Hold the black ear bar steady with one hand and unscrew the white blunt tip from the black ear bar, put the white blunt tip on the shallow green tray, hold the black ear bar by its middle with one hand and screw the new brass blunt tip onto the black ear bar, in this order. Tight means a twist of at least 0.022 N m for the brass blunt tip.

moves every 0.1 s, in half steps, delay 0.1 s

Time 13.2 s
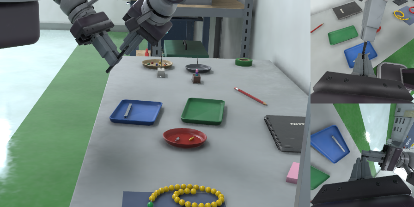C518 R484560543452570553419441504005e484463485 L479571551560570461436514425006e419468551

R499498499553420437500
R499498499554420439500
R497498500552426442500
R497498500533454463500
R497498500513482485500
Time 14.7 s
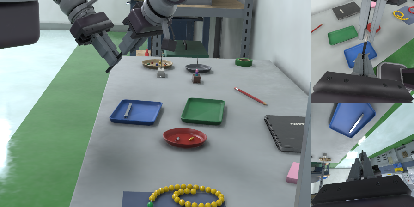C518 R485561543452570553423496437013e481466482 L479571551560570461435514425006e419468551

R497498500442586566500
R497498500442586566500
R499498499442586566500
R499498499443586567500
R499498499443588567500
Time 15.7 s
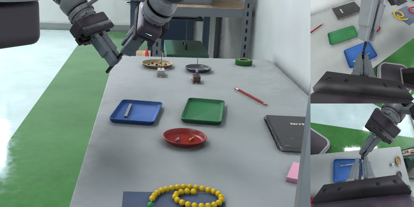C518 R485560543452570553513446583013e487460487 L479571551560570461435514425006e419468551

R497500500443588567500
R499498499442588566500
R499498499442586566500
R499498499442586566500
R497498500443586564500
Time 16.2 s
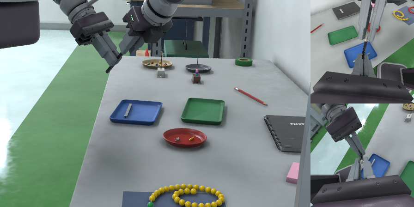C518 R485561543452570553584518551013e489459489 L479571551560570461435514425006e419468551

R497498500442588566500
R499498499442588566500
R499498499442586566500
R499498499443586567500
R499498499443586567500
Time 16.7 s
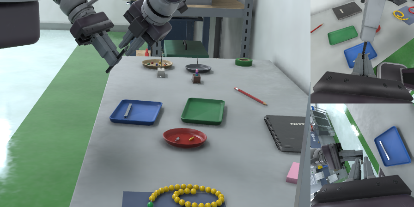C518 R485561543452570553560570462013e490457491 L479571551560570461435514425006e419468551

R497498497442586566500
R499498499442586566500
R496500499446582561500
R499500499466552539500
R499498499
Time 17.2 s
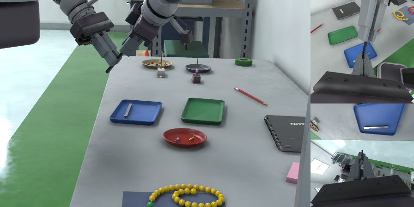C518 R484561543453570554474547416013e491457492 L479571551560570461435514425006e419468551

R499498499497502503500
hold
hold
R499498499501500499487
hold
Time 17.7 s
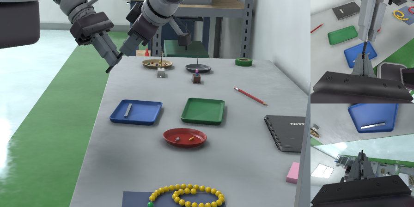C518 R485561543452570553469544415009e492457492 L479571551560570461435514425006e419468551

hold
hold
R499498499504494496500
R499498499523466475500
R499498499545434449500
R499498499555418434500
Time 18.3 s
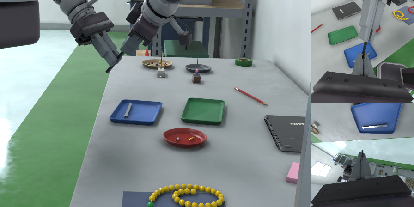C518 R485561543452570554481551416005e491457492 L479571551560570461435514425006e419468551

R499498499557414433500
R497498497558412434500
R497498497558414434500
R499500499558414434500
R499498499557414433500
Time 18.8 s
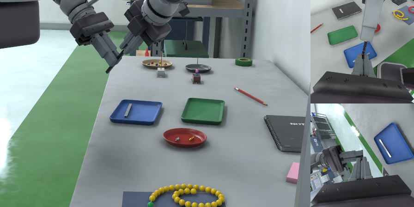C518 R484560543452570554567568471005e490458491 L479571551560570461435514425006e419468551

R499500499558414434500
R499498499560414433500
R500500497558412431500
R500500497558412431500
R499500499557414433500
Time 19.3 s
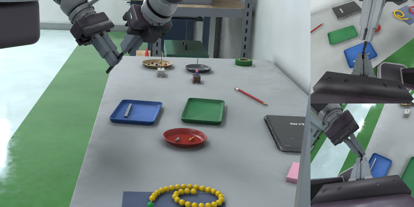C518 R484560543452570554580509559005e489459489 L479571551560570461435514425006e420468551

R499500499557414433500
R499498499557414433500
R500500497557414433500
R500500500558414434500
R500500500558414434500
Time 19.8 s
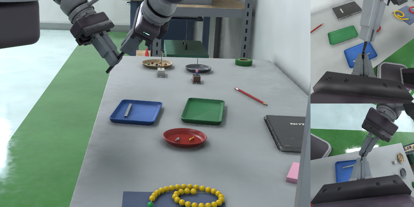C518 R484560543452570553503441580005e486460487 L479571551560570461435514425006e420468551

R500498500557414433500
R500498500558414431500
R500498500558414431500
R499498499560414433500
R499498499558416434500
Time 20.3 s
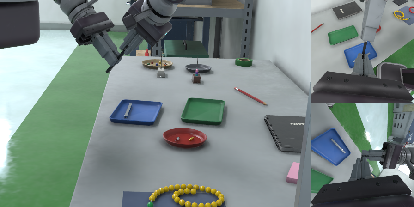C518 R484560543452570553422438512005e484463485 L479571551560570461436514425006e419468551

R500498500558414434500
R500498500558414431500
R497498500556420437500
R497498500536450460500
R499498499513480485500
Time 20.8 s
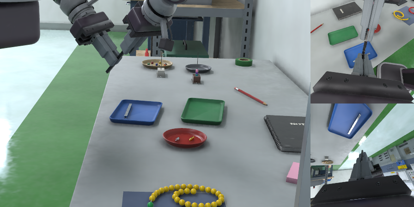C518 R485560543452570553428503431005e481466482 L479571551560570461436514425006e419468552

hold
hold
hold
hold
R497498500500502500510
R497498500500500500508
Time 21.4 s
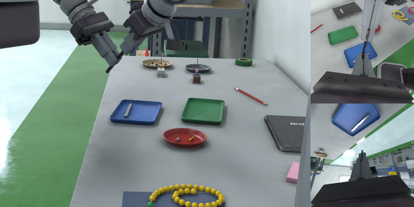C518 R485561543452570553435512425005e481466482 L479571551560570461435514425006e419468551

hold
hold
R499498499488520513500
R499498499466552539500
R499500499448576558500
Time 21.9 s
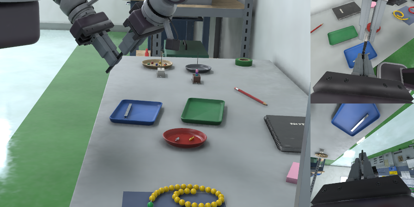C518 R485560543452570553431507428013e481466482 L479571551560570461435514425006e419468551

R499500499443586564500
R499498499442586566500
R497498497443586567500
R497498497443586567500
R499498499442588566500
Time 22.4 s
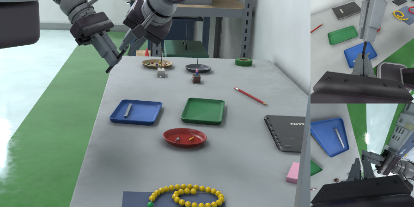C518 R485560543452570553415447494013e483463485 L479571551560570461435514425006e419468551

R499498499442586566500
R497498500443586567500
R499498499443586567500
R499498499442586566500
R499500499442586566500
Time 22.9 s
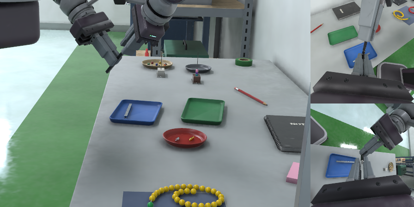C518 R485560543453570554495437577013e486461487 L479571551560570461435514425006e419468551

R497498500442586566500
R499498499443586567500
R497498497443586567500
R499498499442586566500
R499498499442586566500
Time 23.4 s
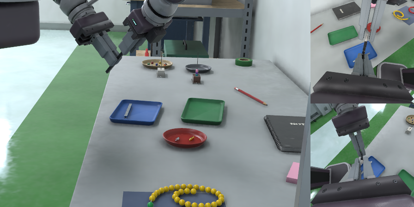C518 R485561543452570553576503565013e489459489 L479571551560570461435514425006e419468551

R499498499443586564500
R499498499443588564500
R497498500442586566500
R497498500442586566500
R499500499442586566500
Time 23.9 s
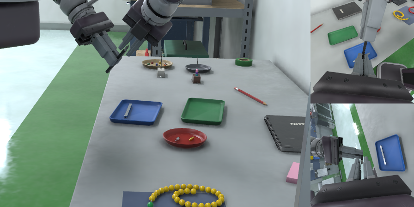C518 R485560543452570554573565480013e490458491 L479571551560570461435514425006e419468551

R499498499442588566500
R497498497442588566500
R499498499442586566500
R499500499454568552500
R499500499476534527500
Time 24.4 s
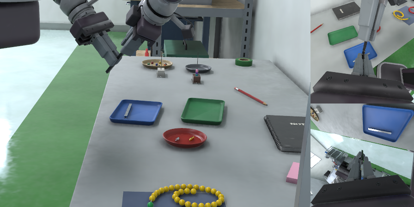C518 R485560543453570553488555417013e491457492 L479571551560570461435514425006e419468551

hold
hold
hold
R499498499501500499487
hold
